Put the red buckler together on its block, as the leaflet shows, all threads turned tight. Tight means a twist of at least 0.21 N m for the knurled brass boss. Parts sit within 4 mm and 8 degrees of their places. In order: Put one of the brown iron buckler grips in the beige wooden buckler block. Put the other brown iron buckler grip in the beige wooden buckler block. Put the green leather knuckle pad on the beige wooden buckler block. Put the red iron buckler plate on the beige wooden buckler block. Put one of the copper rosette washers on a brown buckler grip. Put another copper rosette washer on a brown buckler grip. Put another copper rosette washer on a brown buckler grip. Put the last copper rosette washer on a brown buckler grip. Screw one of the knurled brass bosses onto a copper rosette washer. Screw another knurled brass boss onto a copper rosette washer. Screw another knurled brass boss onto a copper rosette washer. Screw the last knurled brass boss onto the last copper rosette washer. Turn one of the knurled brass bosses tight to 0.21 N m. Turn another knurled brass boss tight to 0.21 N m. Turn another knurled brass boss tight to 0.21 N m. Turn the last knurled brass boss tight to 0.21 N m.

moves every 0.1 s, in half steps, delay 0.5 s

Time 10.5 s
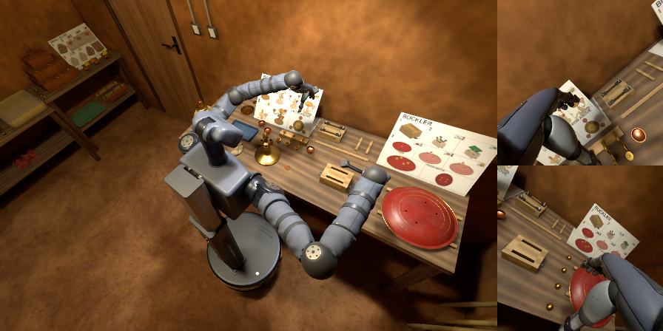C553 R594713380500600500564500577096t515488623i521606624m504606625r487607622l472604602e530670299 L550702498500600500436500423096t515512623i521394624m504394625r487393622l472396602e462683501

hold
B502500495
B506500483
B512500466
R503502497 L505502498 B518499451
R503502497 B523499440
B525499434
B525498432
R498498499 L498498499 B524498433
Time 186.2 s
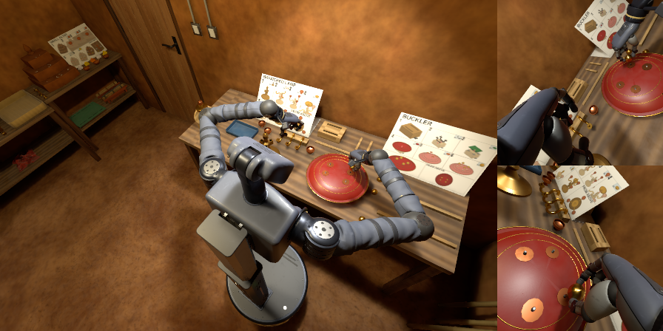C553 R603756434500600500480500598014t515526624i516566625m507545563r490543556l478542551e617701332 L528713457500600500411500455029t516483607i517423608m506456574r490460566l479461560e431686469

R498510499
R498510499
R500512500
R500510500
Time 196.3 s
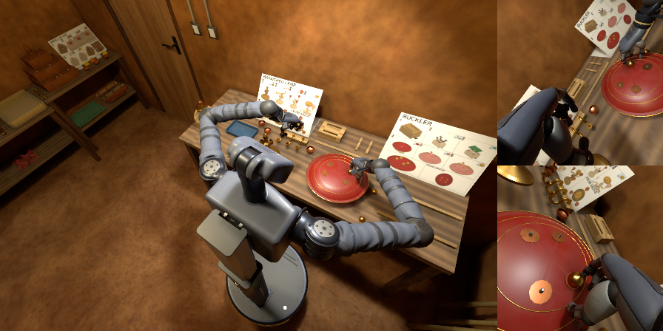C553 R607766429500600500480500598028t515519624i513583625m506543575r490540566l478539560e617705328 L528713457500600500411500455029t516483607i517423608m506456574r490460566l479461560e431686469

R468502494
R472500505
R478502514i500502501
R483500518i499505501e500498520
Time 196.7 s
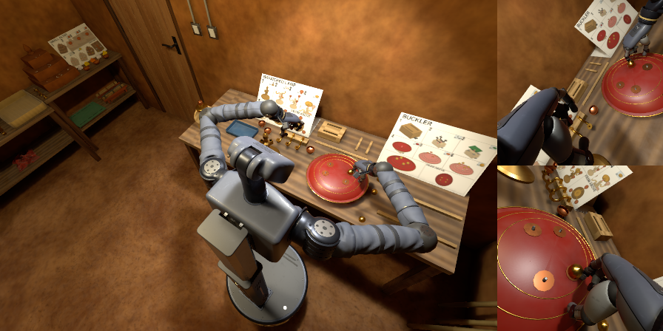C553 R609766425500600501481499598026t515519624i513578625m506543574r490540566l478539560e617704323 L528713457500600500411500455029t516483607i517423608m506456574r490460566l479461560e431686469

R488500521i499508501e500496524
R497500525i499510501
R505500527i498511502
R515500525i498513502
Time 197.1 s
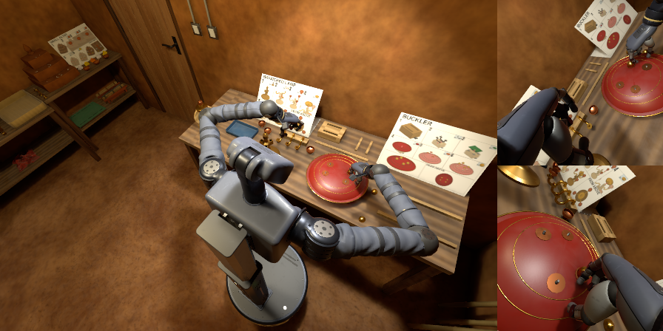C553 R604766423500600501481499598020t515519624i516567624m506543574r490540566l478539560e617705322 L528713457500600500411500455029t516483607i517423608m506456574r490460566l479461560e431686469

R524500520i497513501
R534500513i497511500
R535502501i497504500
R527500490i498500500
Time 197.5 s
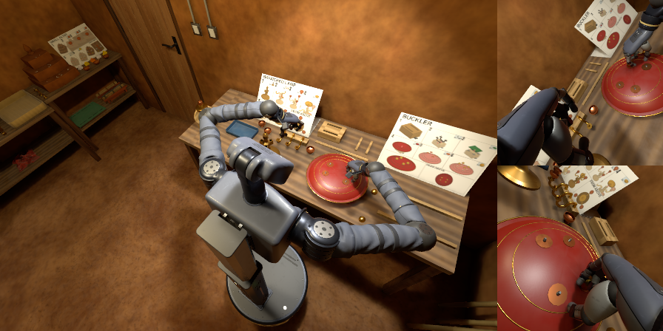C553 R601766427500600500480500598019t515520624i517565624m506543574r490540566l478539560e617704326 L528712457500600500411500455029t516483607i517423608m506456574r490460566l479461560e431686469

R519498482i499497500
R512498479i500495500
R504500478i501493500
R497502477i502491500
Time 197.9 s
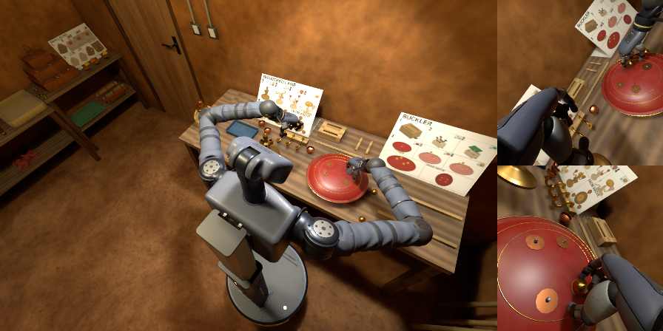C553 R604766431500600500480500598027t515520624i515581626m506543575r490540566l478539560e617705329 L528713457500600500411500455029t516483607i517423608m506456574r490460566l479461560e431686469

R489502475i502489499
R477500478i503488499
R467502485i503488499
R464502497
